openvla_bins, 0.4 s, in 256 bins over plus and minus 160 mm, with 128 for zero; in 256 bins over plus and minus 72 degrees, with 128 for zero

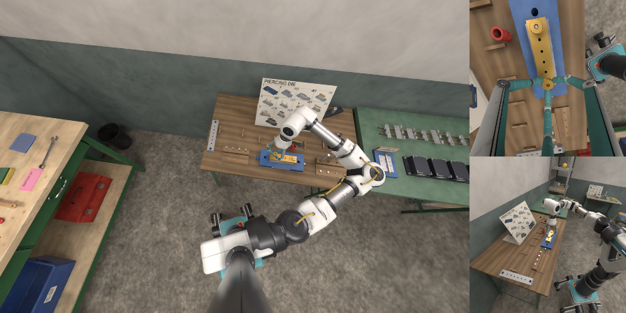R 236 -15 909, 0 38 93, -76 60 -25, 22, tips 0 -17 199, 15 9 199, -15 9 199. Base. Camera 938, 0 -37 -93

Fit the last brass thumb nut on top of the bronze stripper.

127 129 133 128 128 128 10 128 128 128 128 128 128 128 128 128 128 128 128
